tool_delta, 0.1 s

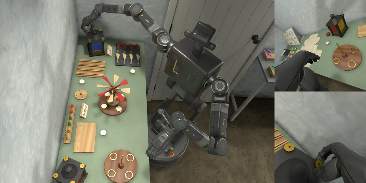R -256 1344 1510, 0 100 0, -98 0 -20, 20, tips 15 29 125, 23 65 125, 6 64 125, -10 40 66, -22 39 60. L 224 1234 514, 0 100 0, 74 0 67, 96, tips 15 12 123, 21 -106 124, 4 -106 125, -13 -107 122, -28 -104 102. Base. Camera 1521, 8 81 57, 99 -10 0

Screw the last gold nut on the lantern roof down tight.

R500500500500500500481t502520493i499491497m500492496r500500497l501500497 L500500500 B500500500
